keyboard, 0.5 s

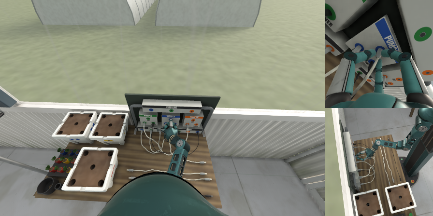R 60 695 482, 4 23 97, 87 -48 8, 18, tips 0 -18 151, 13 8 151, -17 10 151. Base. Camera 1694, 0 74 67, 100 0 0

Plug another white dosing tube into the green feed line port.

> a4 r16 s24 k3 q1 z5 thumb 0 -1 1 index 3 2 2 middle 0 -1 1
